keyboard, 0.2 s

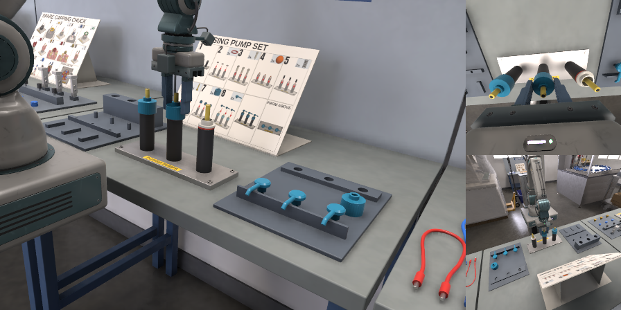R -108 210 822, 0 100 0, 81 0 -58, 42. Base. Camera 339, 3 36 93, 100 -8 0

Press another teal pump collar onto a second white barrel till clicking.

> f5 x12
